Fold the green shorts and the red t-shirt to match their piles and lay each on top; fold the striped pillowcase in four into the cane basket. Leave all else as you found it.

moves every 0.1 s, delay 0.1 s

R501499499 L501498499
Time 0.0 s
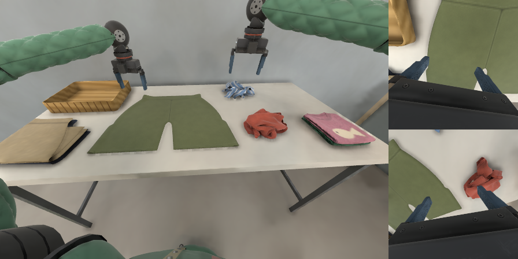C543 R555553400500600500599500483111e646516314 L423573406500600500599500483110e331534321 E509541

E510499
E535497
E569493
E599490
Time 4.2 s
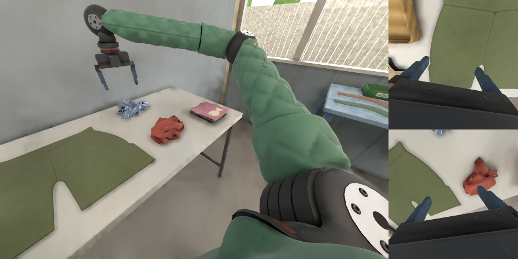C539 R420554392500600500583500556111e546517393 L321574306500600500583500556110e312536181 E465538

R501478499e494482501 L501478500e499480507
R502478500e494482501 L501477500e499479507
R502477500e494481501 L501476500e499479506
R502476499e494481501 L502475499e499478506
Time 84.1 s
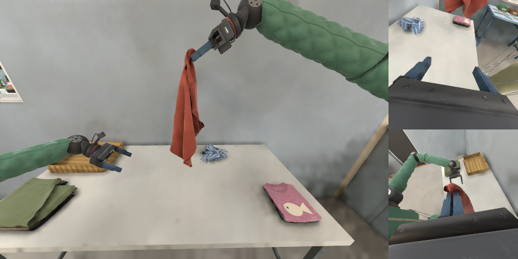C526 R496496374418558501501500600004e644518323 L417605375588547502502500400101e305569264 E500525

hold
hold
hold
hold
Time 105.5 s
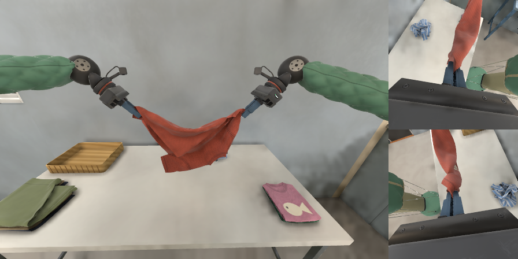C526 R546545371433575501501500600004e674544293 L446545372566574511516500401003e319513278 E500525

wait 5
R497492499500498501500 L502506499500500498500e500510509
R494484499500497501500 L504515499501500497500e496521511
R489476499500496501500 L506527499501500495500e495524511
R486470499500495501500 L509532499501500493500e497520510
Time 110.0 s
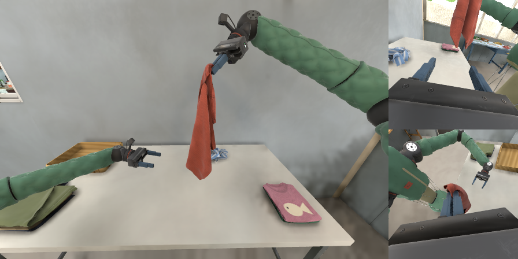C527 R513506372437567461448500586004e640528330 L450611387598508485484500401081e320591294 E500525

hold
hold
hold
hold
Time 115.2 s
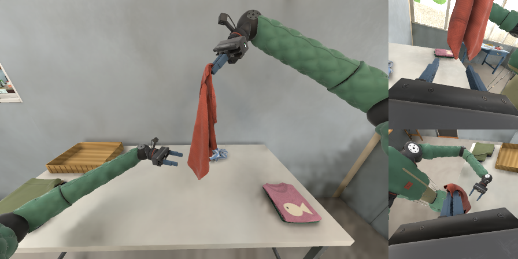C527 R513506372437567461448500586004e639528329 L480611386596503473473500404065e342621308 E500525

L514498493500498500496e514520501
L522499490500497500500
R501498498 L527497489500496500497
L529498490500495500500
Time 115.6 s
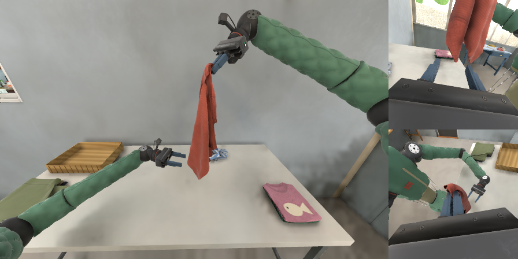C527 R513506372437567461448500586004e639528329 L486610383597503476476500403058e345626307 E500525

L530498490500496500500
L530499491500497500500e514505512
L531499493e516504515
L528499494e518505515
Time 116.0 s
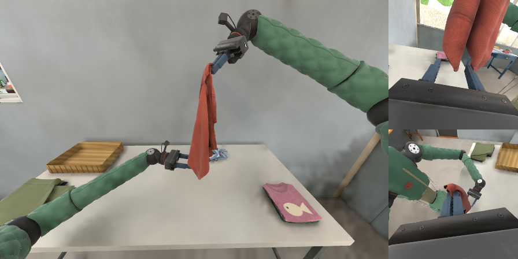C527 R513506372436567461448500586004e639528329 L499610380598503481481500402058e349629309 E500525

L525499494500500500489e517506513
L516499496
L509499497500500500474
L504498498
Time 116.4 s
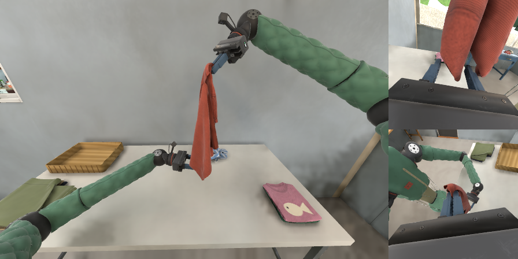C527 R513506372436567461448500586004e639527329 L507610378598503481481500402046e353630313 E500525

L502498499
hold
hold
L500499499501500500490
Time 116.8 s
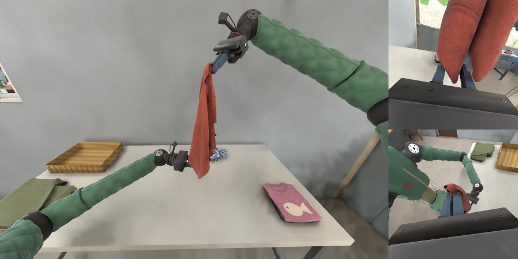C527 R513505372436567461448500586004e639527329 L508610378598503481481500402032e354630314 E500525

L500499499501500500490
L501499498500500500494
hold
hold
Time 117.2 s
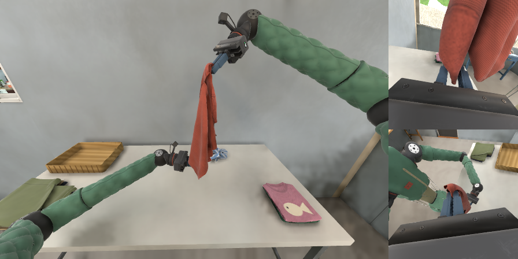C527 R513505372436567461448500586004e639527329 L509610378598503481481500402016e354630314 E500525

hold
L499498499500500500492
hold
L500499499500500500497
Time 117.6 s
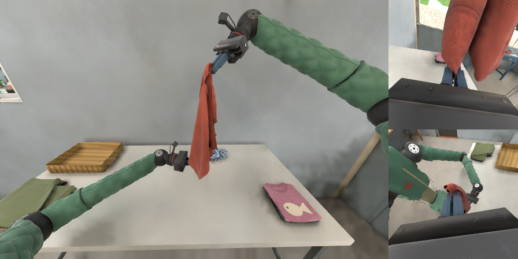C527 R513505372436567461448500586004e639527329 L508610378598503481481500402006e354630314 E500525

hold
hold
L500498499
hold
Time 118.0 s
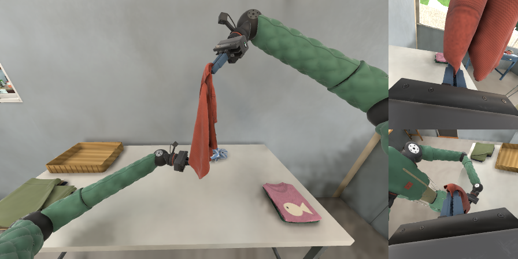C527 R513505372436567461448500586004e639527329 L509611378598503481481500402003e354630314 E500525

hold
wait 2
R501499499 L492497499501499502500
R502499500501502500500 L483495500501499504500
R504499501501504499500 L473491501501499506500e482480496
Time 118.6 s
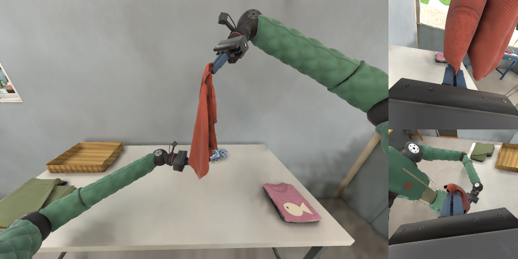C527 R513506372436567462448500586004e639528329 L506610378598505482482500402003e353629314 E500525

R505498502501504498500 L467490501501499507500e479476495
R507499503501505498500 L462488502501498508500e475473492
R508500504501505499500 L460487503501498508500e476473491
R510502505501506499500 L458485504502498509500e477471491
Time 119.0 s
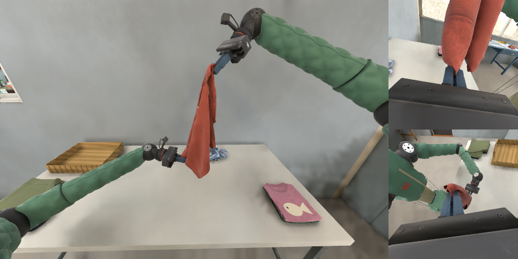C527 R515506374435569467455500589004e642527327 L493606379598515484484499401003e343619310 E500525

R511504506501506498500 L458484505502499509500e479472491
R513506507501506498500 L459484505501499509500e481473491
R513507507501505499500 L460483505501499509500e483474491
R513510508501506499500 L460482506501498509500e485475492
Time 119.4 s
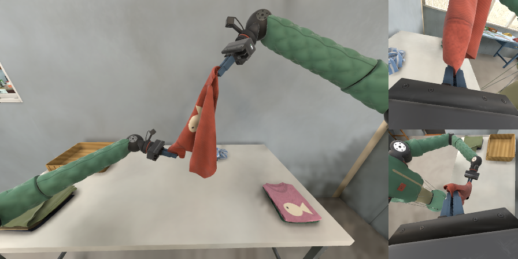C527 R520508377435571473462500593004e645527324 L475600382595528487486500401003e332606305 E500525

R512511509501506498500 L459481507501498509500e486476492
R510510509501506498500 L463480507501498509500e490478495
R508511510501506498500 L463478509501498509500e492478497
R507513511500506498500 L464477509501499509500
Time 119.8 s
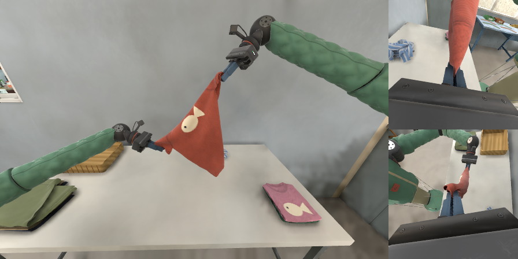C527 R524513381434573480470500595004e649529321 L459593386591540490489500401003e325595300 E500525

R506515513500506499500 L464475511501499509500
R505516515501506499500 L466474512501498509500
R505518515501506498500 L468473513501498509500
R505519516501506498500e498505504 L469471514501498510500e501480509
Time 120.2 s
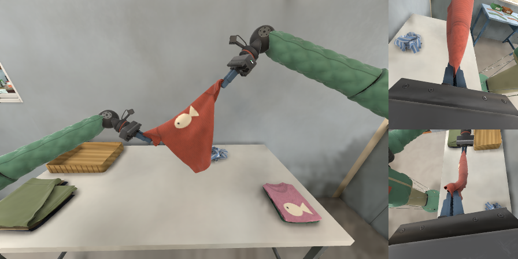C527 R526520387435574485478500598004e651531321 L444583391586551493492500400003e321586298 E500525

R504519517501506498500e497505504 L470470515500498509500e504480512
R503519518501506499500e495506506 L472469516500498509500e506482513
R501521519500506499500e494507508 L473469517501498509500
R498521520500506498500 L476469518501498510500
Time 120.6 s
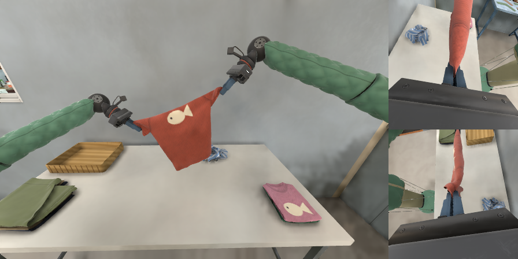C527 R527529395435576491486500599004e651532321 L431571398579562495494500400003e321577300 E500525

R496522520501506498500 L477469519500498510500
R494522521501506498500 L479468520500498509500
R494522522500506499500 L480468520501498509500
R493520521500506499500e486506514 L483469519501498509500
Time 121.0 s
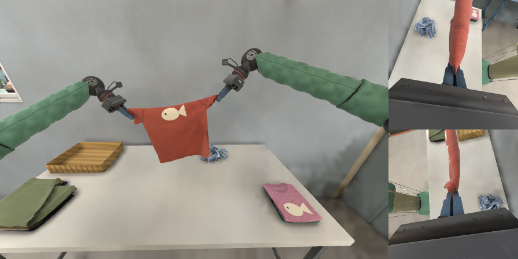C527 R525540406437578497495500600004e648535324 L420557408569573498497500400003e326568308 E500525

R492518518501505499500e485503514 L487473517500499507500e515481523
R494513514501504499500 L491478513500499505500e514485519
R496509510 L493483508501499504500
R499505504 L497491504
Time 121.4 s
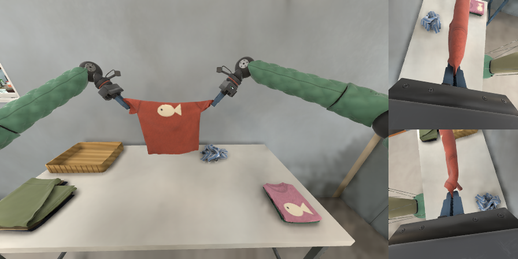C527 R522546412438579500500500600004e645535327 L415549414563578498498500400003e329562312 E500525

R500500500
hold
hold
hold
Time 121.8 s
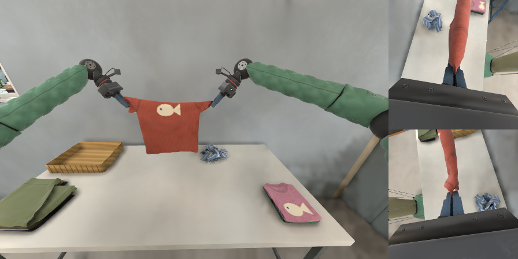C527 R522547413438579501501500600004e645536327 L415548415562579499499500400003e330561313 E500525

hold
L502497498
hold
L502497498
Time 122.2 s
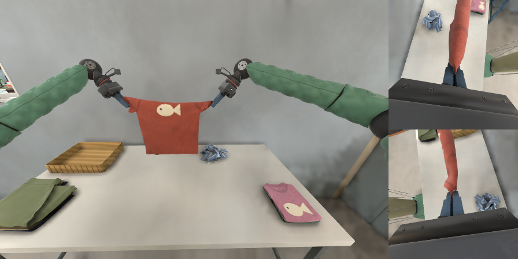C527 R522547413438579501501500600004e645536327 L415548414562578499499500400003e330561313 E500525

hold
hold
hold
hold
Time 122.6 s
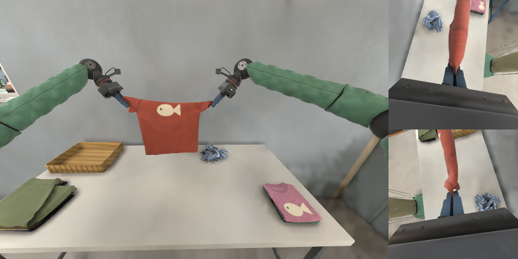C527 R522547413438579501501500600004e645536327 L415547414562578499498500400003e330561313 E500525

hold
hold
hold
hold
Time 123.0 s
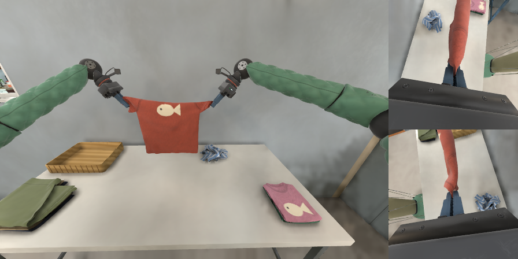C527 R522547413438579501501500600004e645536327 L415547414562578499498500400003e330561313 E500525

hold
hold
hold
hold
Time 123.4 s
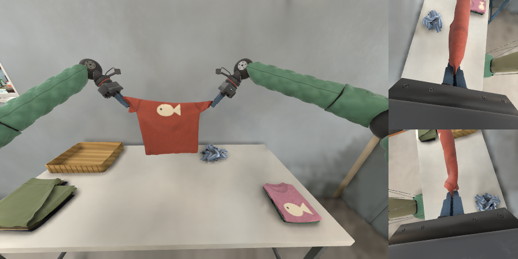C527 R522547413438579501501500600004e645536327 L415547414562578499498500400003e330561313 E500525

hold
hold
hold
hold
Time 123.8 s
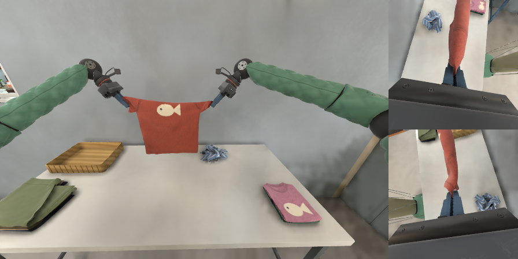C527 R522547413438579501501500600004e645536327 L415547414562578499498500400003e330561313 E500525

hold
hold
B502506500
B506518500
B510531500
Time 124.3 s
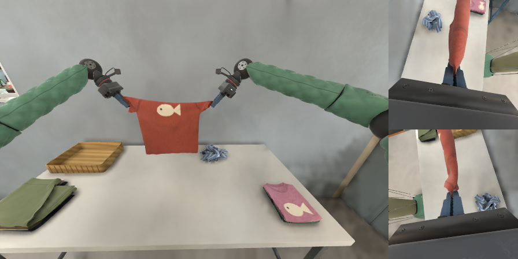C527 R521547413438579501501500600004e644536328 L415547414562579499498500400003e329561314 E500525

B513540500
B516546501
R498498499500501499500 B517549501
R503498498 B516548501
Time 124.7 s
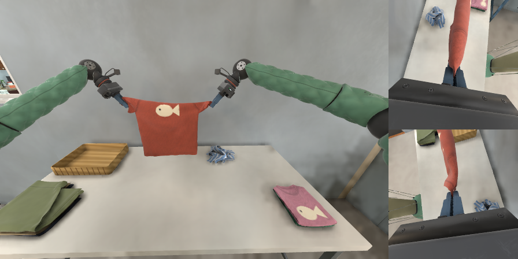C527 R521547413438579500501500600004e643536328 L414548415562578499499500400003e329561313 E500525

B513541501
B510532501
B506519501
hold
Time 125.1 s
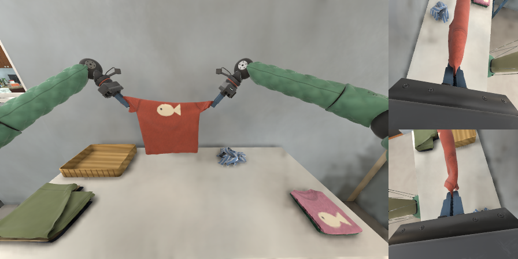C527 R522547412439579501501500600004e647536326 L416548414562578499498500400003e332561313 E500525

hold
hold
hold
hold
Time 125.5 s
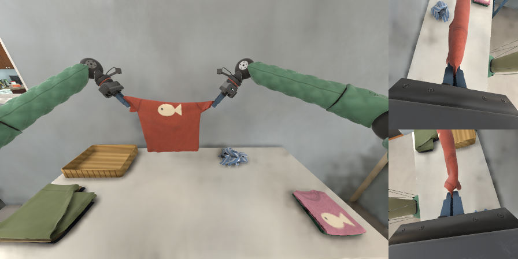C527 R522547413438579501501500600004e645536327 L416547414562579499498500400003e330561314 E500525

hold
hold
hold
hold
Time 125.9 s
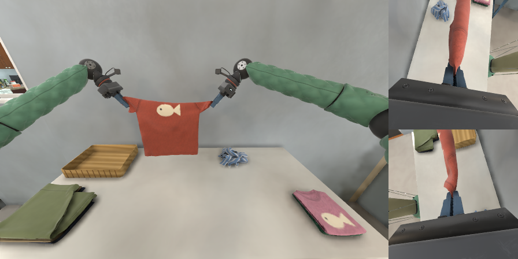C527 R521547413439579501501500600004e645536327 L415548414562578499499500400003e330561313 E500525

R502499498 L502498498
hold
hold
R500498499
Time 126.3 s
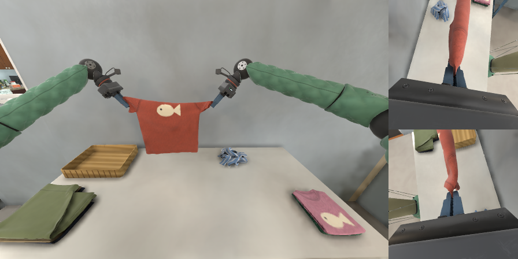C527 R521547413439579501501500600004e644536328 L415548414562578499498500400003e329561313 E500525

R503499501 L503499501
R509503507500500498500 L509503507500500502500
R516509515500500496500 L516508515500500504500
R522515523500500494500 L522514524500500506500
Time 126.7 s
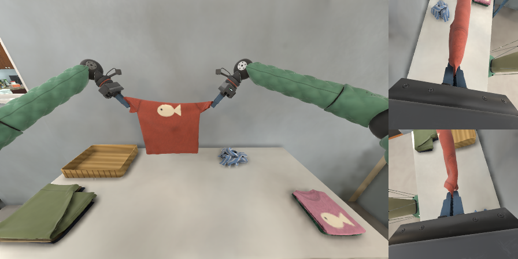C527 R523548414440580501501500600004e645536328 L416548416561579499498500400003e331561315 E500525

R526519528500501493500e488505511 L525518529500500508500
R527522530500501492500e487504511 L527521530501499509500
R527524529501501492500e486504512 L526522528501499509500
R524524525501500491500e485504512 L522523524501500509500
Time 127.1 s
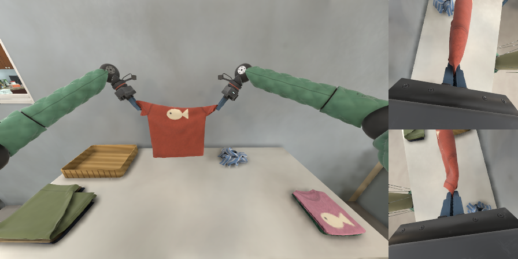C527 R532556425447585500501501600004e642537330 L426556427553585499498500400003e341560325 E500525

R522524521501500491500e484504513 L521524521501500509500
R518524516500501491500e485504512 L517524517501500509500
R517526513500501492500e487506511 L514526513500500509500
R513526509501500493500 L511526509500499507500
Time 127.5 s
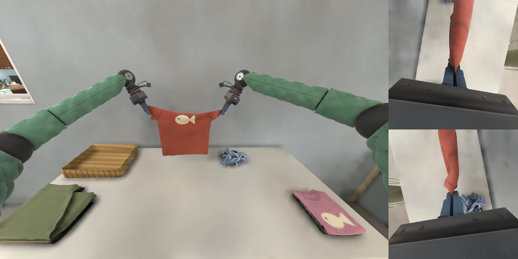C527 R541567435458591500501500600004e638537332 L434567436542591499498500400003e350560333 E500525

R510528506501500495500 L511527506500499505500
R508528504500500496500 L509527504501500504500
R507528503500501496500 L507528503501500504500e512508510
R505528502501500496500e491512509 L505528502501500503500
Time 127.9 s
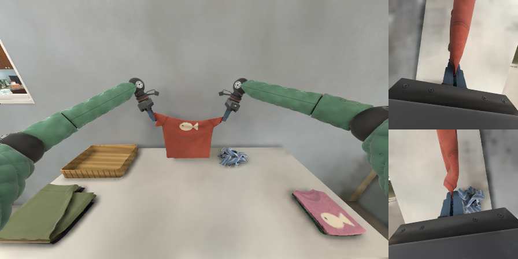C527 R546579438465594501501500600004e638541333 L438579440534594499498500400003e354563337 E500525

R503527498502500496500e495509505 L503526498502500503500
R502525489504500496500e502508500 L501526488504500504500
R501527479506501496500e509511495 L500527479506499504500
R500525473507501496500e513509491 L500525473507499504500
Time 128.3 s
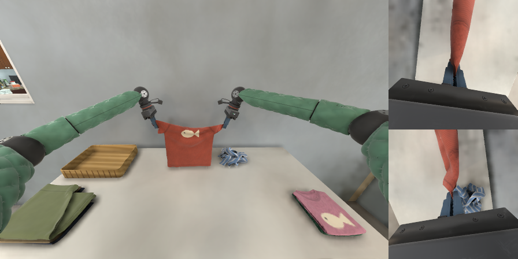C527 R547591437471596503501497600004e639543332 L440591439529596502498503400003e352565335 E500525

R500525470507500497500 L500525470507500503500
R500527469507500497500 L500527469506500503500
R500528469506501498500 L500528469506500503500
R500529468505501498500 L500528469506500502500
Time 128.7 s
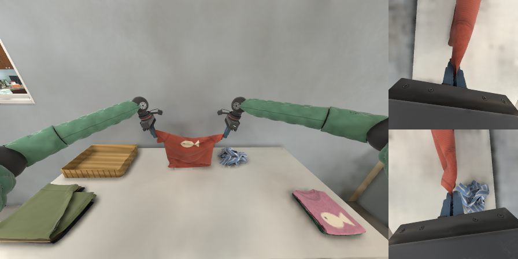C527 R547602426476596513502487599004e648546326 L439602428524596512499513401003e343570327 E500525

R501529467505500498500e511510491 L500528468506500502500
R500527467506500498500 L500527467506500501500
R501527467507500499500 L500528466506500501500
R501528468507500500500 L500528468506500500500
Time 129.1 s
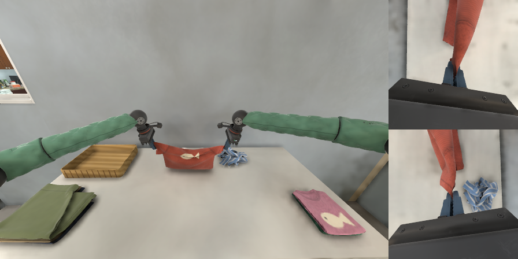C527 R547615413479595521502479598004e655550320 L439615415521595521498522402003e334575318 E500525

R501528468506500500500 L501528469506500500500
R500529468506500500500e510514490 L500528469507500500500
R500527470507500500500e508514491 L500527469507500500500
R500527469507500500500e509515490 L500528468507500500500e488509480
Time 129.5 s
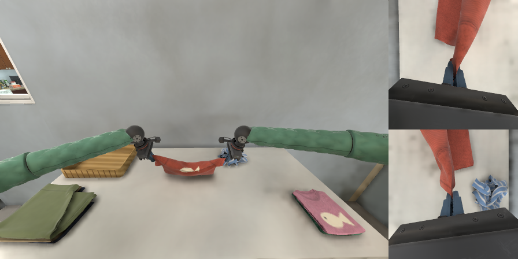C527 R546627401480593530502470595004e661555314 L439627402521593530498531405003e327580309 E500525

R500527469507500500500e508517491 L500527469506500500500
R500527469507500500500 L500526469506500500500
R500529469506500500500 L500528469506500500500
R500527469506500500500 L500527470507500500500
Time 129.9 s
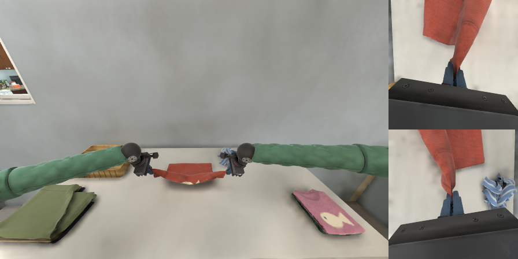C526 R546639388480590539502460592004e666561308 L439639390521590538498539408003e321584300 E500525

R501527470506500500500 L501526470507500500500
R501525471506500500500 L500525470506500500500
R500524471506500500500e504517493 L500524471505500500500
R500523472505500500500 L500523472504500499500
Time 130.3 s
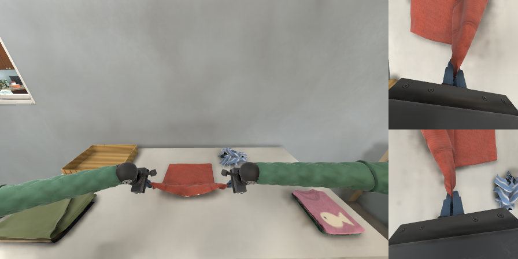C526 R546651376480586547501452588004e669570304 L438650378521586547499548412003e317589291 E500525

R500520474 L500521473503500500500
R500518476502500500500 L501518476502501500500
R500515479 L501514480502500500500
R501510485502500500500 L500510485
